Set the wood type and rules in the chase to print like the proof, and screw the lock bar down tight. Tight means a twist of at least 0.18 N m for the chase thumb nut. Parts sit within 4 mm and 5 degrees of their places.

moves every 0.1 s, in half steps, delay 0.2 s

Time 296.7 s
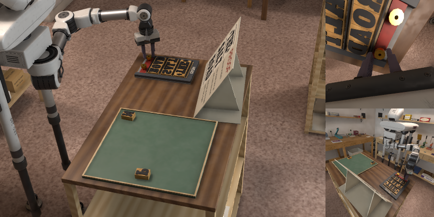C538 R469798736501600499405501470031e379746734

R489436474
R479430454
R469428428
R458428407501500502500
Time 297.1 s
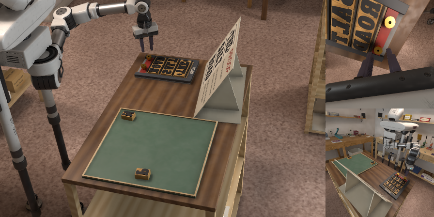C538 R468786732501600499405501470031e378741733

R453436394
R450446386
R451462388
R454476395499500503500
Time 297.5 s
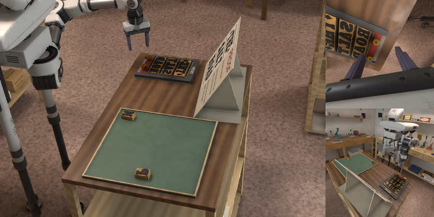C538 R459771712501600501405501470070e373732731

R463490413
R474498435
R485500461
R493500481
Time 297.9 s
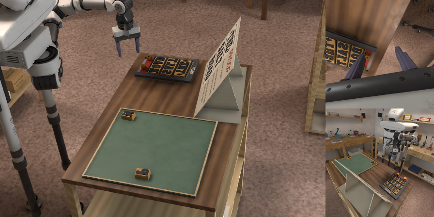C538 R450767691500600501405500470070e370726729

R496502493
hold
R500500500
hold
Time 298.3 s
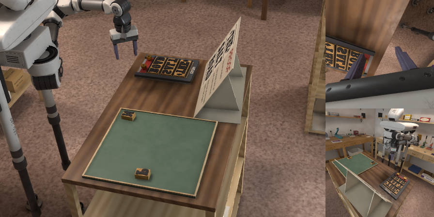C538 R448767688500600500405500470070e370725728

hold
hold
hold
hold
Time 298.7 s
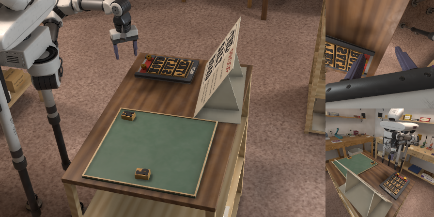C538 R449767688500600500405500470070e370725728

hold
hold
hold
hold
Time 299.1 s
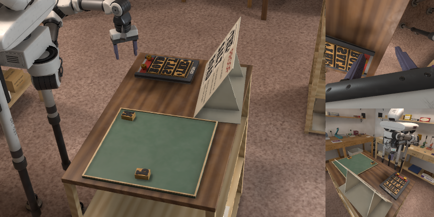C538 R449767688500600500405500470070e370725728

done
